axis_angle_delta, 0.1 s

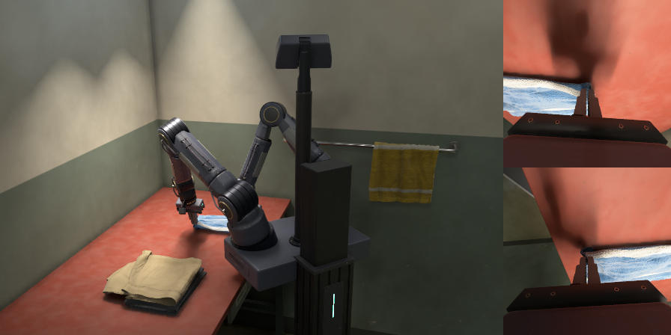R 343 11 872, 26 -25 -93, 69 72 0, 3. L 521 194 873, 27 -25 -93, 70 72 0, 3. Base. Camera -1334 877 1768, 84 -44 -32, -47 -88 -2

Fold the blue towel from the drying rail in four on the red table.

right position: -0.8 0.8 -1.2; rotation: 0.41 -0.79 -0.46 0.3; gripper: 0.0
left position: -0.8 0.9 -1.2; rotation: -0.48 0.03 -0.88 0.6; gripper: 0.0
base: 0.0 0.0 0.0
